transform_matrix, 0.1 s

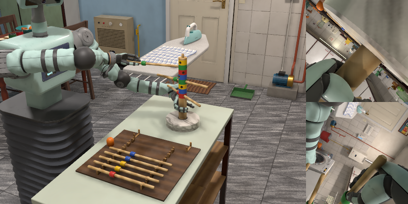R 334 292 1125, 94 22 -27, -17 96 20, 6, tips 13 31 104, 18 50 105, 3 50 105. L 597 321 918, 96 -27 0, 27 96 0, 36, tips 13 -15 104, 18 -64 105, 3 -63 105. Base. Camera 1142 -1078 1657, -42 80 -42, 89 46 -2
right matrix: -0.304 -0.174 0.937 0.334 0.141 0.964 0.225 0.292 -0.942 0.201 -0.269 1.125; gripper: 0.006; thumb: 0.013 0.031 0.104; index: 0.018 0.050 0.105; middle: 0.003 0.050 0.105
left matrix: 0.000 0.273 0.962 0.597 0.002 0.962 -0.273 0.321 -1.000 0.002 0.000 0.918; gripper: 0.036; thumb: 0.013 -0.015 0.104; index: 0.018 -0.064 0.105; middle: 0.003 -0.063 0.105
base: 0.000 0.000 0.000

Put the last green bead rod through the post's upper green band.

right matrix: -0.297 -0.171 0.940 0.344 0.143 0.965 0.221 0.294 -0.944 0.200 -0.262 1.123; gripper: 0.000; thumb: 0.014 0.036 0.103; index: 0.018 0.046 0.104; middle: 0.003 0.049 0.105
left gripper: 0.035
